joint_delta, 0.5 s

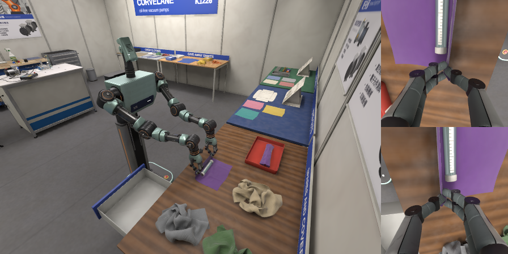R joints 49 -13 45 -10 -87 9, 672 -106 860, 14 0 -99, 99 0 14, 0, tips 0 -6 145, 12 3 147, -12 4 147. L joints 50 -14 43 -8 -85 10, 676 95 859, 14 -3 -99, -99 -1 -14, 0, tips 0 9 146, 12 -3 147, -12 -2 147. Torso joints 733. Base. Camera 1072 -778 1716, -46 70 -55, 84 55 -2

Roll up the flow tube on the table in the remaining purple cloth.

R513503469496556503500t500526484i500478488m500480489 L519504459499561507501t500473484i500522487m500522487 B500500500
